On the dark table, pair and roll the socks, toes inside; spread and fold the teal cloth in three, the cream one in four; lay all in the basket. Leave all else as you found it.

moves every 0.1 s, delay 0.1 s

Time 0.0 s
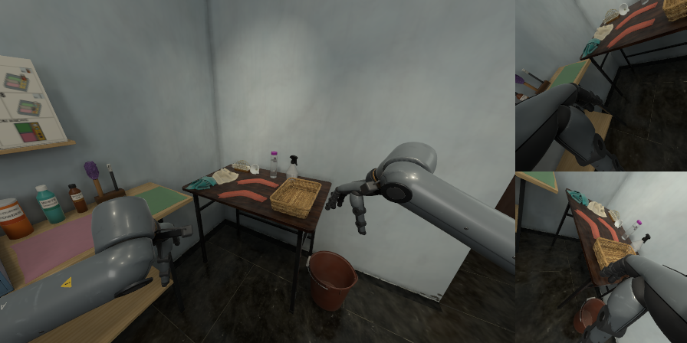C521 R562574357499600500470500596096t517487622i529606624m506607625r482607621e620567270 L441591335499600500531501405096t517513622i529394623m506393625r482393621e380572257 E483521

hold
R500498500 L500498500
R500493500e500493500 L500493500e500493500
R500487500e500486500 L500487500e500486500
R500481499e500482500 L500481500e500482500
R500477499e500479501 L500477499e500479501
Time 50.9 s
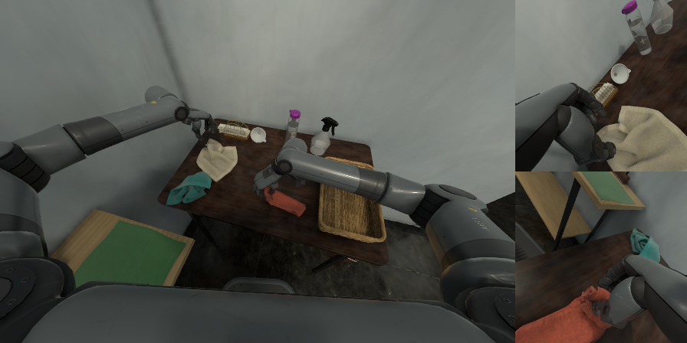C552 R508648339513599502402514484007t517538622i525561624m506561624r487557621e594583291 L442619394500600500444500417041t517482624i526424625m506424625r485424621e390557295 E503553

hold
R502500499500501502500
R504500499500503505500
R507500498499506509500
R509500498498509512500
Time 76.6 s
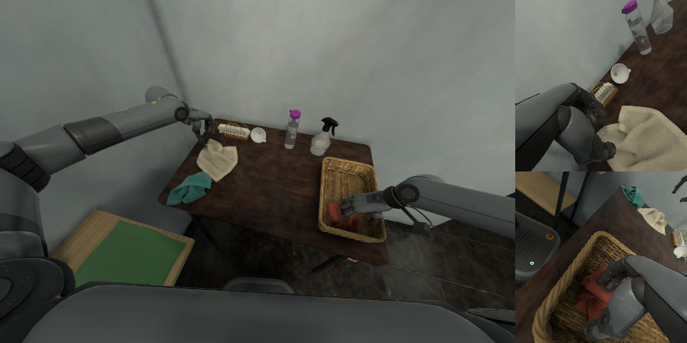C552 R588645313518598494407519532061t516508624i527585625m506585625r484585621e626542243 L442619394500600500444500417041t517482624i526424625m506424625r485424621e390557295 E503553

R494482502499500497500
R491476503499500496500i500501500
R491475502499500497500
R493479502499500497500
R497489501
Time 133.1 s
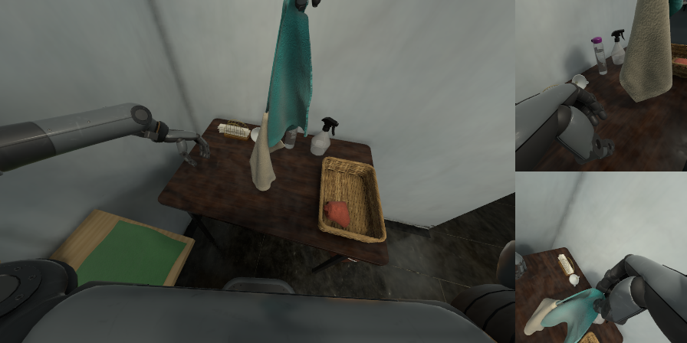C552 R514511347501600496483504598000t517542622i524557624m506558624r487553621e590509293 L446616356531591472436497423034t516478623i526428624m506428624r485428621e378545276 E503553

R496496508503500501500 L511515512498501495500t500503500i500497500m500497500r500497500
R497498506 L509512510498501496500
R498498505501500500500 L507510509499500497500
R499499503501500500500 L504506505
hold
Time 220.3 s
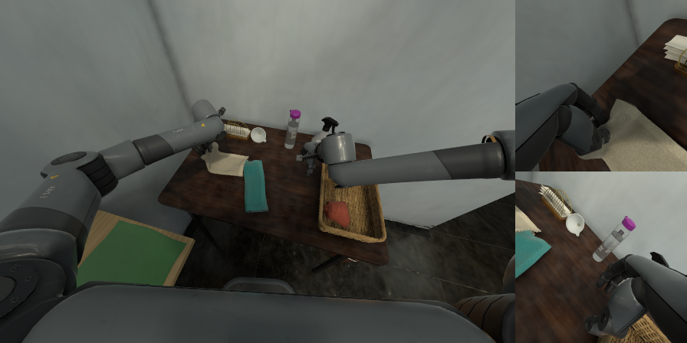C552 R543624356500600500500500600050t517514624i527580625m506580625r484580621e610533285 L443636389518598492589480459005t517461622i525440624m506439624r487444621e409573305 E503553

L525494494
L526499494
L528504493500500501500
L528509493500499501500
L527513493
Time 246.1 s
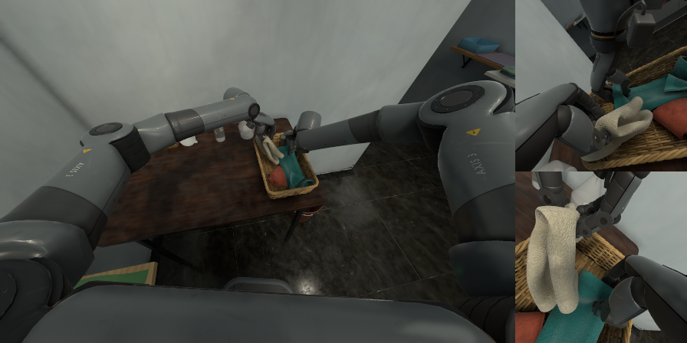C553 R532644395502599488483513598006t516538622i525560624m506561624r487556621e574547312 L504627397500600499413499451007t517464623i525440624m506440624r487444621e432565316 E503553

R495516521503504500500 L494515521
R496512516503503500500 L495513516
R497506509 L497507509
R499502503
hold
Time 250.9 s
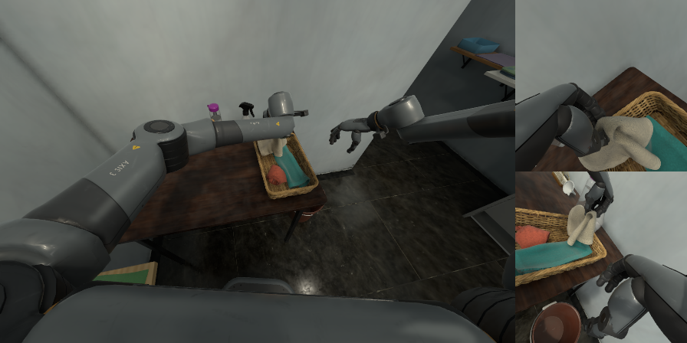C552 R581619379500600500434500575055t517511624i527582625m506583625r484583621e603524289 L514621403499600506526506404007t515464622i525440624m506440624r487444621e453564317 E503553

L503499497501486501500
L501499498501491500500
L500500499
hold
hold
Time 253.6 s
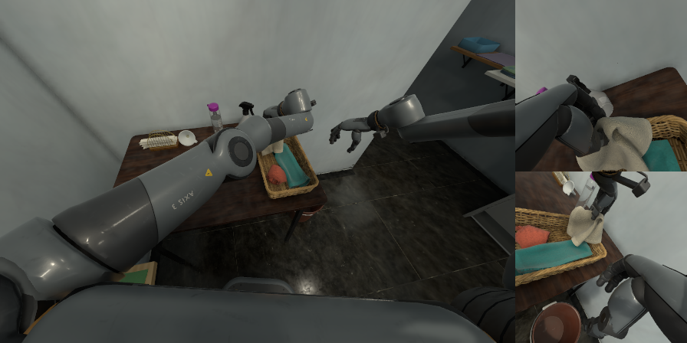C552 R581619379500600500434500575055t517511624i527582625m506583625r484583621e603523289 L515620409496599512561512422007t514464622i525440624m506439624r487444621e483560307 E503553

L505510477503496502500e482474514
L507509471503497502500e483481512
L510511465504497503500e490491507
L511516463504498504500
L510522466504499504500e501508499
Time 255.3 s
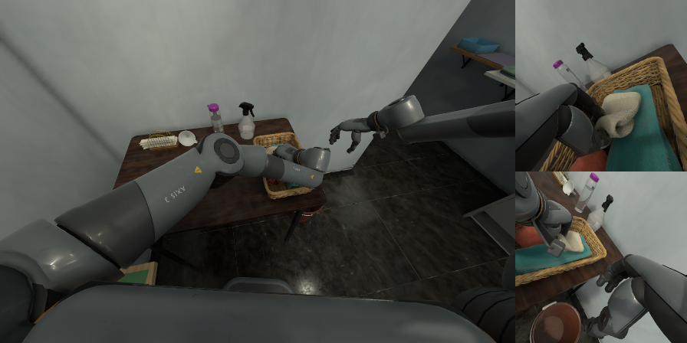C552 R581619379500600500434500575055t517511624i527582625m506583625r484583621e603524289 L524643381483595526564530430007t514463622i525440624m506439624r487444621e477565309 E503553

L498496502502500498500e493501504
L497493504503500497500e488501506
L496491506505501496500e485497508
L496488508506501494500
L495487509506501494500
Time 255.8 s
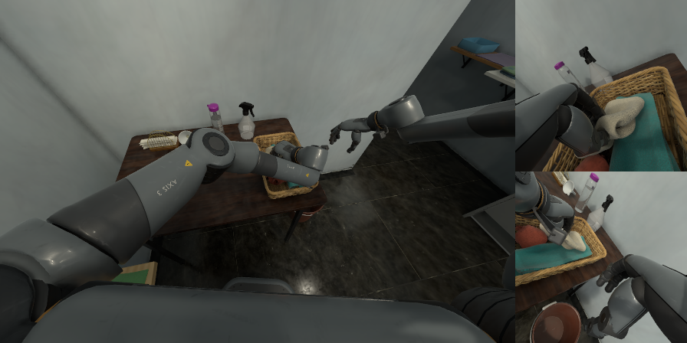C553 R581619379500600500434500575055t517511624i527582625m506583625r484583621e603523289 L523639384490594533566531431007t514463622i525440624m506439624r487444621e470564313 E503553

L496488507505501495500
L497491505504500496500
L498495503502500497500
hold
hold
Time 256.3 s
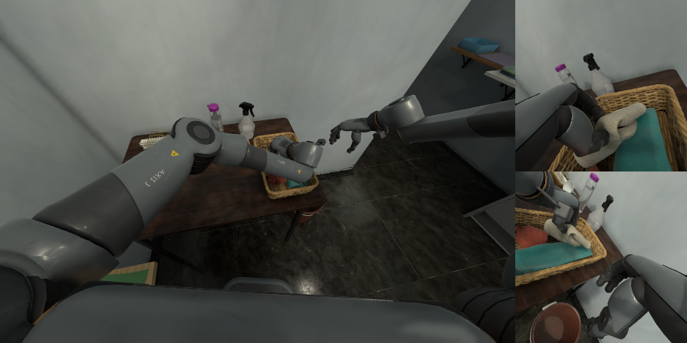C552 R581619379500600500434500575055t517511624i527582625m506583625r484583621e603524289 L521635386497592538567531432007t514463622i525440624m506439624r487444621e466561315 E503553

hold
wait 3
L500502500500499501500
L499505499499498502500
L498509499499497503500
L498512499498496504500
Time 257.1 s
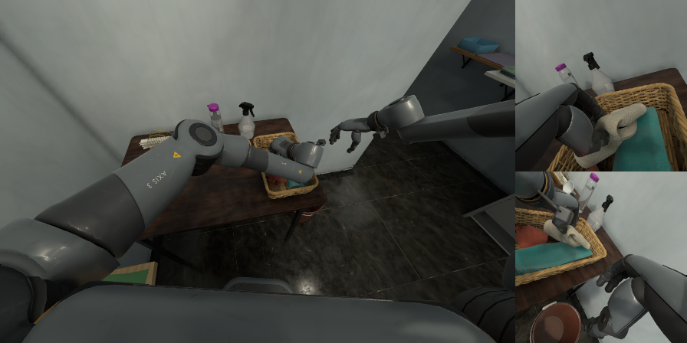C552 R581619379500600500434500575055t517511624i527582625m506583625r484583621e603523289 L521636386495593537567531433007t514463622i525440624m506439624r487444621e467562314 E503553

L498514497497496504500
L498514497497495504500
L499512498496496502500e512516490
L499508498496497500500e505512493
L499503499496498498500t503492498m500503499
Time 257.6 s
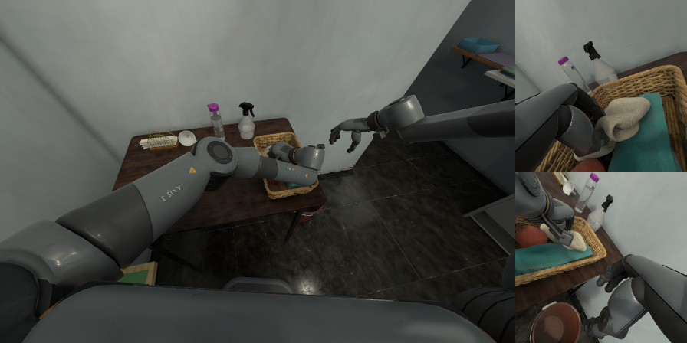C552 R581619379500600500434500575055t517511624i527582625m506583625r484583621e603523289 L520643385486594531570532436007t514463622i525440624m506439624r487444621e474570309 E503553

L500500499495499496500t503493498i500505499
L501499499495500495500t503496499i500503499m500502499r500498500
L502498499495500494500t503502500i500498500m500499500r500494500
L501498499495500494500t502508501i501493501m500495500r499490500
L501497499495500494500t502505501i500496501m500497500r499494500
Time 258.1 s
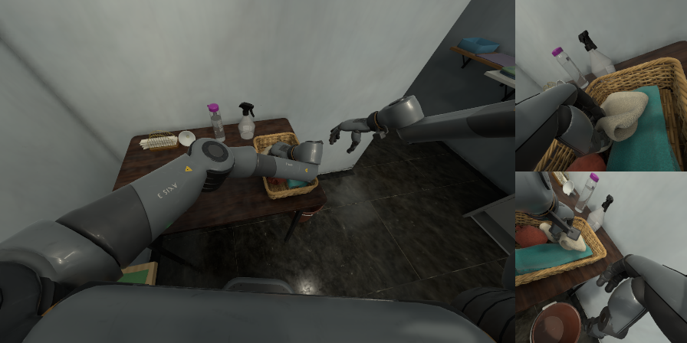C552 R581620379500600500434500575055t517511624i527582625m506583625r484583621e603524289 L521644384493597522573520435009t515465623i525440624m506439624r486442621e471570310 E503553

L501497499495500494500t501510501i501492500m500492500r499492500
L502495499495500495500t501504500i500498500m500498500r500497500
L502488498496500495500t500506500i501494500m500494500r499494500
L502479498497500496500t500501500i500498500m500499500r500498500
L501471498497500497500t500504500i500495500m500495500r500495500
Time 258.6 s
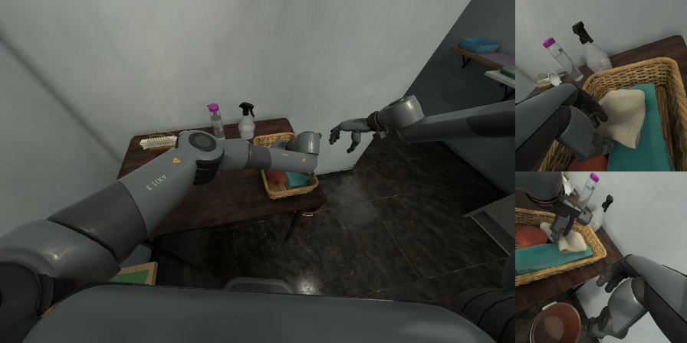C553 R581620379500600500434500575055t517511624i527582625m506583625r484583621e603524289 L522640383504599513575506434029t517476624i526431625m506431624r485431621e464565314 E503553

L500465496497501498500t500502500i500498500m500498500r500498500e486478509
L495466493498504498500t500505500i500496500m500495500r500495500
L488471490498507499500t500502500i500498500m500498500r500498500
L478478487497511501500t500505500i500495500m500495500r500495500
L470485483497514502500t500502500i500498500m500498500r500498500
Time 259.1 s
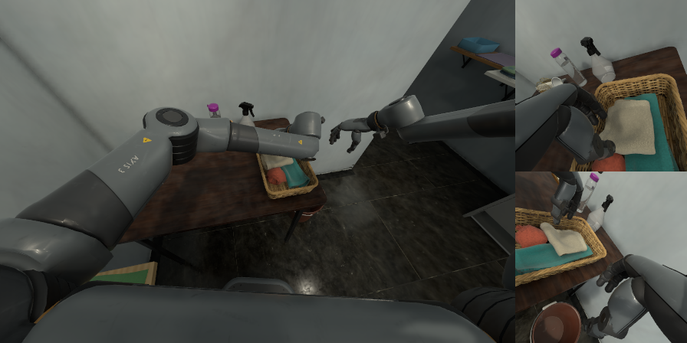C552 R581619379500600500434500575055t517511624i527582625m506583625r484583621e603523289 L520624379508599509571501430037t517480624i526426625m506426625r485426621e454556318 E503553

L465490479498516502500t500506500i501494500m500494500r499494500e449484501
L464492478498517502500t500502500i500498500m500498500r500498500e450484497
L463492477498517503500t500507500i501494500m500494500r499494500e450484492
L463493478498517503500t500502500i500499500m500499500r500499500
L464493479498517503500t500507500i501494500m500494500r499494500
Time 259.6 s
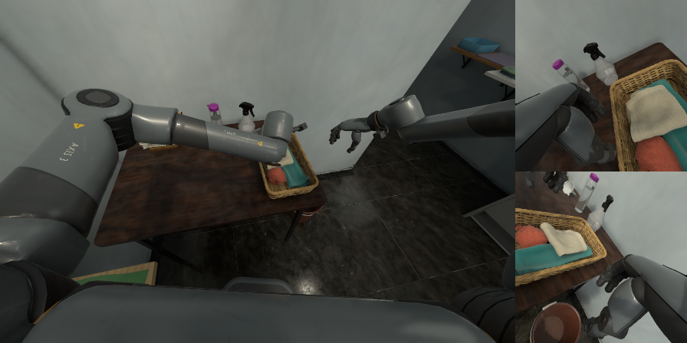C553 R581619379500600500434500575055t517511624i527582625m506583625r484583621e603524289 L502618368505600503547500412049t517486624i527421625m506420625r484420621e427547317 E503553

L465494480499516503500t500502500i500498500m500498500r500498500
L471494483499513503500t500506500i501494500m500494500r499494500
L478495486499510502500
L489498492499506501500m500497500
L497500498i500499500r500499500
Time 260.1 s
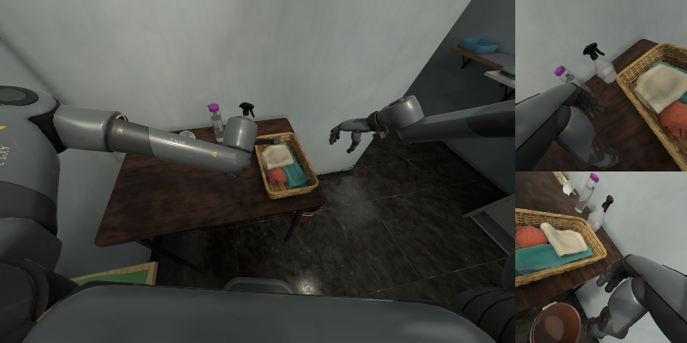C552 R581619379500600500434500575055t517511624i527582625m506583625r484583621e604524290 L484615357500600500520500402064t517493624i527413625m506413625r484413621e404542307 E503553

hold
hold
L505501505r500501500e506497504
L511503512t500495500i500502500m500501500r500503500
L521507523t500498500m500502500r500502500
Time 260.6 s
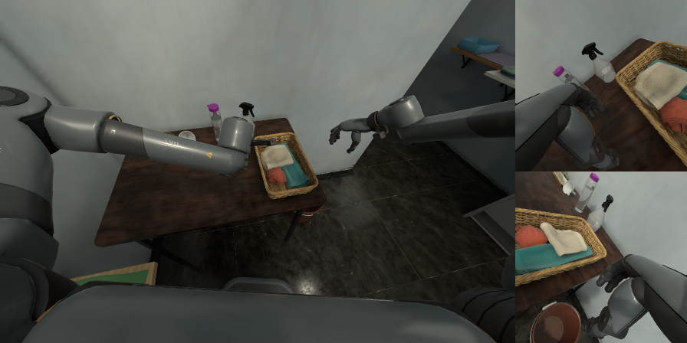C552 R581619379500600500434500575055t517511624i527582625m506583625r484583621e603524289 L485615358500600500520500402065t517494624i527413625m506413625r484412621e405541308 E503553

L530510532t500498500i500501500m500501500r500504500
L531511533t500494500i500504500m500503500
L529510529t500496500i500505500m500505500r500504500
L527509527t500496500m500505500r500503500e534507511
L526510527t500499500i500501500m500501500r500505500
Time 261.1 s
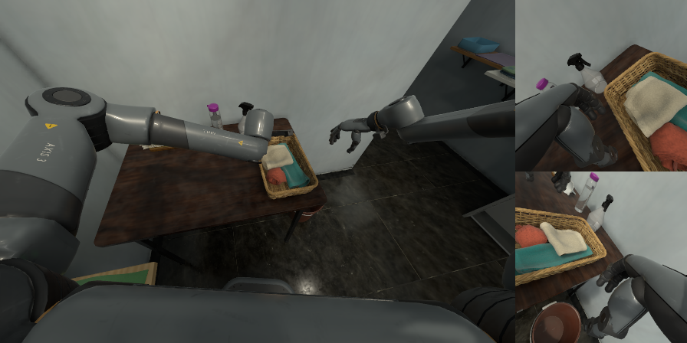C553 R581620379500600500434500575055t517511624i527582625m506583625r484583621e603524289 L498620373500600499520499402055t517488624i527417625m506416625r484417621e421547316 E503553

L526512527t500494500i500503500m500501500
L528515527t500497500i500505500m500505500r500504500
L530519529t500496500r500504500
L531523530500500499500t500496500i500505500m500505500r500505500
L527525525i500504500m500505500
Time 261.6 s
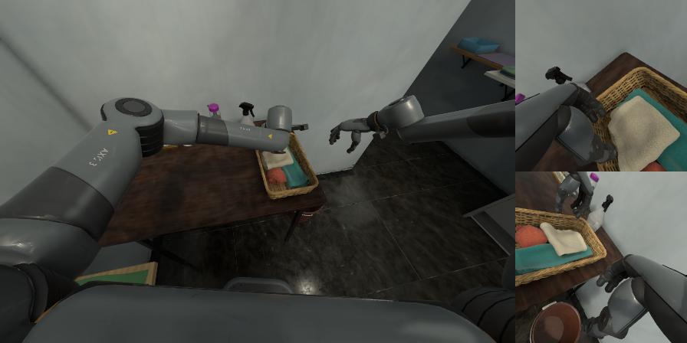C553 R581619379500600500434500575055t517511624i527582625m506583625r484583621e603524289 L515629390500600499520499402043t517483624i526423625m506423625r485424621e449557319 E503553

L520525518m500501500
L511523510t500493499i500505499m500503499
L504521504t500499500i500501500m500501500r500501500
L500518501t500496500i500503500m500502500
L500513500t500496499i500503500m500502500
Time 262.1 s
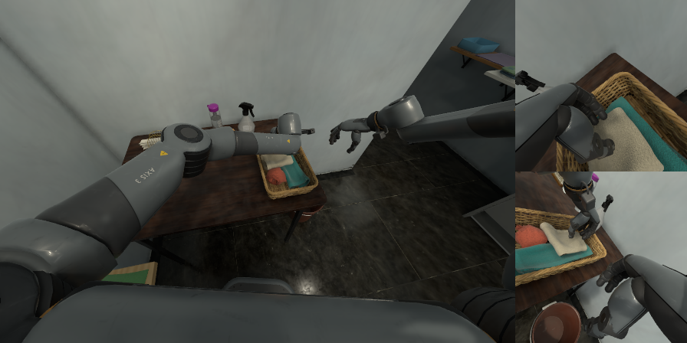C552 R581619379500600500434500575055t517511624i527582625m506583625r484583621e603524289 L523640397500600499520499402033t517477623i526429624m506427624r485427621e461565315 E503553

L500503500t500497500i500502500e502499501
L500492500t500503500i500498500m500499500r500498500
L500480500500499500500t500506500i500496500m500498500
L499472499t500505500r500499500
L494468495t500506500i500495500m500496500r500497500
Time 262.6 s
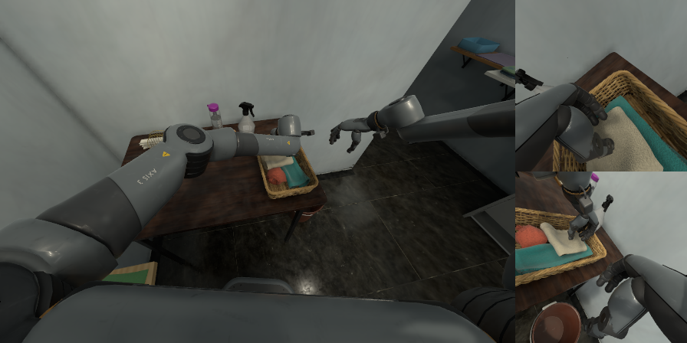C553 R581619379500600500434500575055t517511624i527582625m506583625r484583621e603523289 L523639397500600500520500402033t517477623i526428625m506427624r485426621e461564315 E503553

L489469489t500503500i500497500m500498500e472476509
L480473481t500506500i500495500m500495500r500495500
L472479473t500503500i500498500m500498500r500498500
L471486471t500505500i500495500m500495500r500495500
L473490472500501500500t500502500i500498500m500498500r500498500
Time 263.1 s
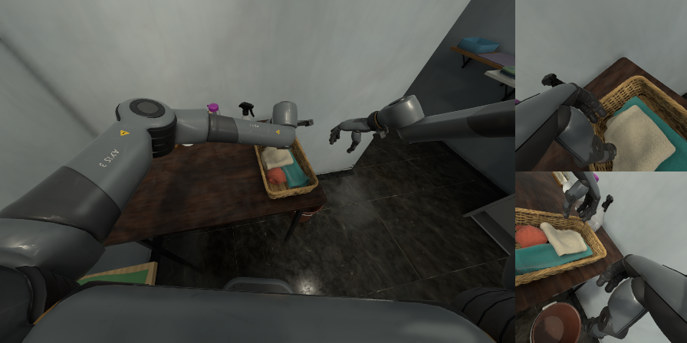C552 R581619379500600500434500575055t517511624i527582625m506583625r484583621e603524289 L515624389500600500520500402046t517485623i526422625m506422624r485422621e443552319 E503553

L474493473t500505500i500495500m500495500r500495500e465488496
L474493473499500501500t500502500i500498500m500498500r500498500
L473493473t500505500i500495500m500495500r500495500
L472493473t500502500i500498500m500498500r500498500
L469492469t500505500i500495500m500495500r500495500
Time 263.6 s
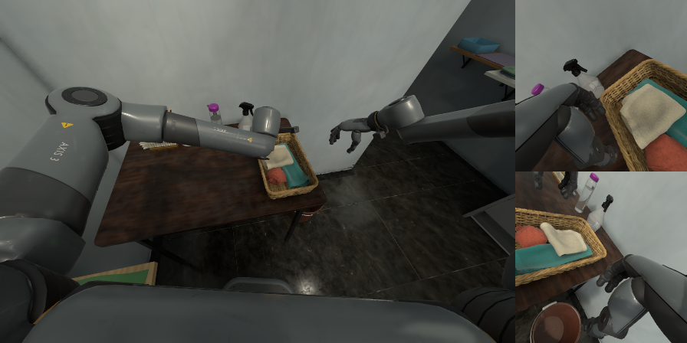C552 R581619379500600500434500575055t517511624i527582625m506583625r484583621e603524289 L500619374500600500520500402056t517489623i527417625m506417624r484417621e423546316 E503553

L466491466t500502500i500498500m500498500r500498500e463488483
L469492469t500505500i500495500m500495500r500495500e468486483
L476493475e475491485
L487497486
L496500496
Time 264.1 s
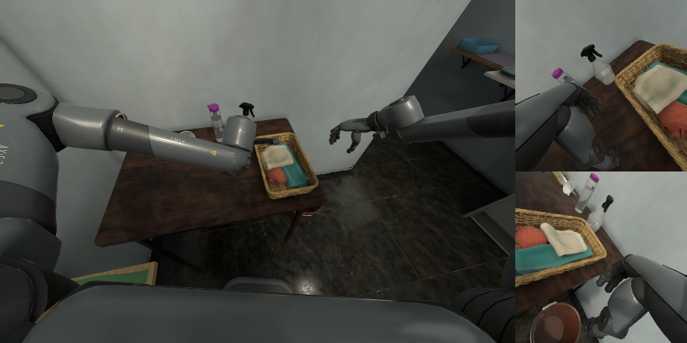C552 R581619379500600500434500575055t517511624i527582625m506583625r484583621e604524290 L485615358501600500520500402068t516495623i527411625m506411624r484411621e405541308 E503553

hold
hold
hold
hold
hold
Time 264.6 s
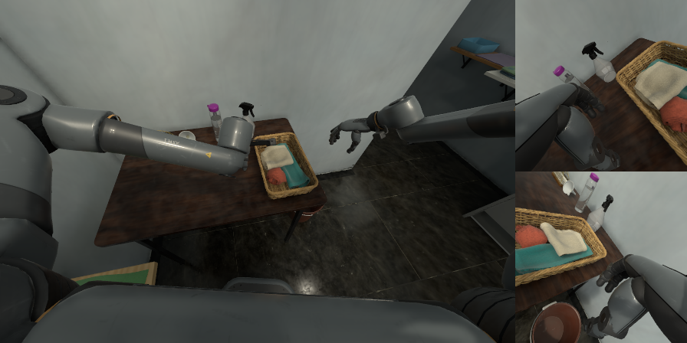C552 R581620379500600500434500575055t517511624i527582625m506583625r484583621e603524289 L484615357500600499520499402069t516496623i527410625m506410624r484410621e404541307 E503553

hold
hold
hold
hold
hold
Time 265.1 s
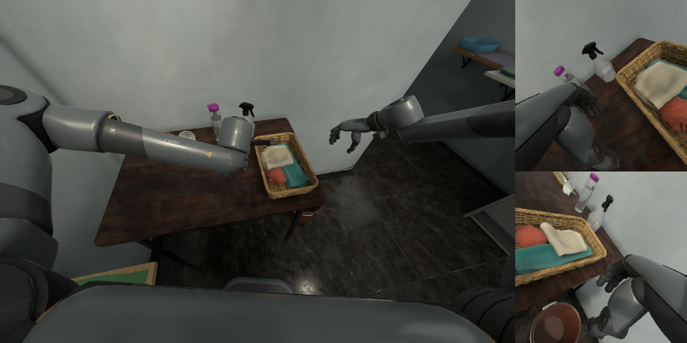C552 R581620379500600500434500575055t517511624i527582625m506583625r484583621e603524289 L484615357500600499520499402069t516496623i527410625m506410624r484410621e404541307 E503553

hold
hold
hold
hold
hold
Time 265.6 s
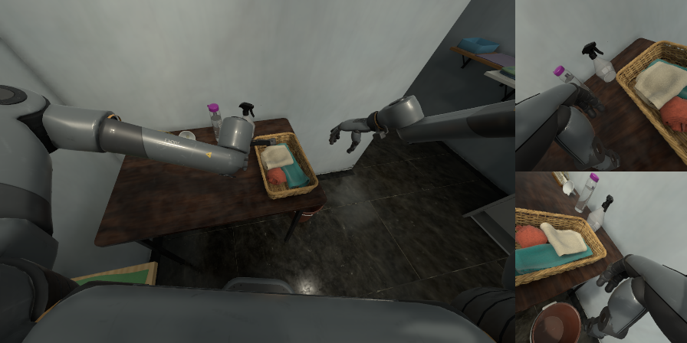C552 R581619379500600500434500575055t517511624i527582625m506583625r484583621e603524289 L484615357500600499520499402069t516496623i527410625m506410624r484410621e404541307 E503553

done
